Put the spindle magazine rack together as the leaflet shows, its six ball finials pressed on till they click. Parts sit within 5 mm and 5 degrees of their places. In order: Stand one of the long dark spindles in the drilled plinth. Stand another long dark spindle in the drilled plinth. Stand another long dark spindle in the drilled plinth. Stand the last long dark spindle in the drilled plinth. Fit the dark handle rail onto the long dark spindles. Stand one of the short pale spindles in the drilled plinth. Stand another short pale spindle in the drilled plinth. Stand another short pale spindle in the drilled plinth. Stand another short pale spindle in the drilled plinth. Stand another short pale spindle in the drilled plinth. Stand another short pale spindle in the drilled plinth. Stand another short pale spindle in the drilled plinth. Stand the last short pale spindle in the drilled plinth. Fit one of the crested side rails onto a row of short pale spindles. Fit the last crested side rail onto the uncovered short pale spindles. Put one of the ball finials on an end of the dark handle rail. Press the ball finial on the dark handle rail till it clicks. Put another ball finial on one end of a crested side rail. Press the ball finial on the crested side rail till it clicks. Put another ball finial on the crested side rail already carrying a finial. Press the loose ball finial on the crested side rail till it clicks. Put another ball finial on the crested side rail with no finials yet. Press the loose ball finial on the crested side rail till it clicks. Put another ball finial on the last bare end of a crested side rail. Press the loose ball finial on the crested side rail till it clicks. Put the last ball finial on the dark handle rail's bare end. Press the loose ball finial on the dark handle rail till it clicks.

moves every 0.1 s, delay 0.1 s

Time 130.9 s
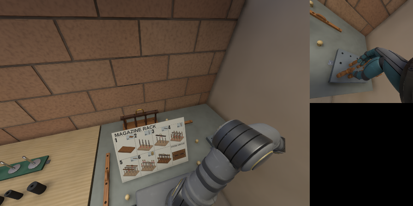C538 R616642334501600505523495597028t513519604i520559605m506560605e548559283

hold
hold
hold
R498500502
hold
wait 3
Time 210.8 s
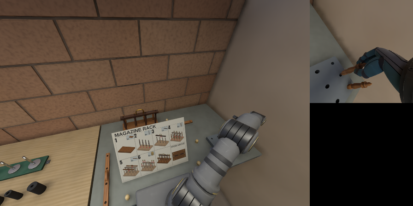C538 R651644360504600503585495552012t513527604i520552605m505551605e566576301

R478456504
R460460507
R443468510e461470488
R433476512e457470486
R428482513t500505499m500496499e456474484
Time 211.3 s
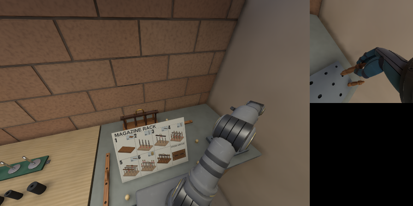C538 R637626363505600503585494552012t513527604i520552605m505551605e556565298

R426487513t500506499i500497500e458478483
R425490512t501507498m500496498
R424491512
R424491511t501508498i499496499m499495498
R424491511t500508498
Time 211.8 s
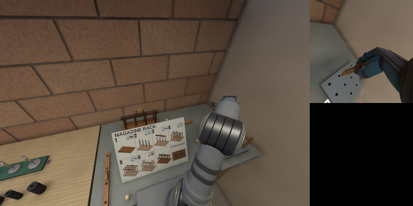C538 R607625368505600503585494552011t514527604i520551605m505550605e538559290

R425491510
R425492509
R425492508t500505498i500498499m500497499
R425492507
R424492506
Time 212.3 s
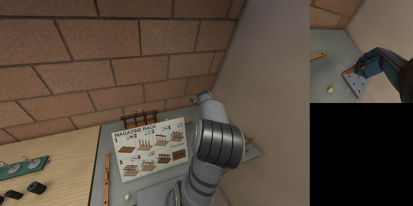C538 R580622371505600503585494552011t513527604i520551605m505550605e533556283

R424492505
R424493505
R424495504
R424497504
R425500503
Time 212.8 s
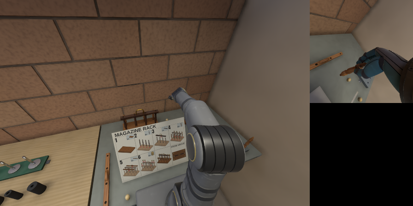C538 R550619373505600503585494552011t513527604i520551605m505550605e529556279

R425503502
R425506502
R424507502
R424510501
R425513501t499506499i499497500
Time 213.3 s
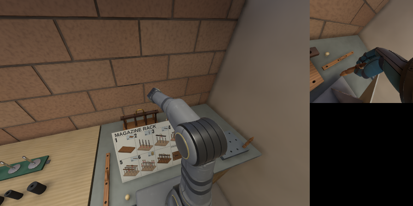C538 R517621374505600503585494552011t513527604i520551605m505550605e523557286

R426517500t499507498i499497499m500496498
R430523500t499508498i499496499m500495498
R436531500t500508498
R451537500
R469540500
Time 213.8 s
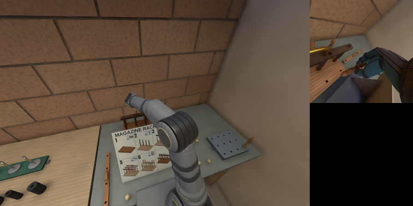C538 R490630374505600503585495552011t513527604i520551605m505550605e512563296

R486539500
R496536501
R500530500
R500522500
R501513500
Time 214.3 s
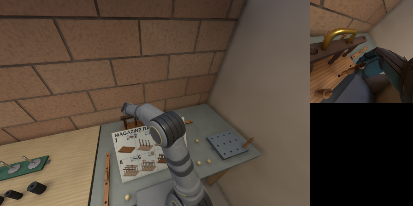C538 R486643374505600503585495552011t513527604i520551605m505550605e509567300

R501507500
hold
hold
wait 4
R502500501
hold
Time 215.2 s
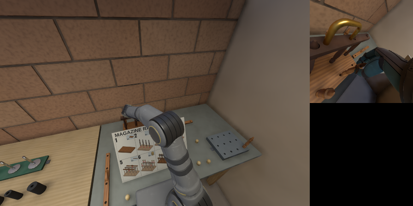C538 R487646374504600503585495552011t513527604i520551605m505550605e508567301

hold
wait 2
R501500501
R501502501
R501504501
R501506501
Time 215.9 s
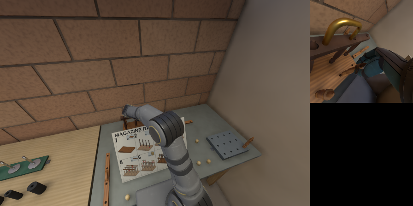C538 R487646374504600503585495552011t513527604i520551605m505550605e508568301

R501507501
R501508501
hold
hold
hold
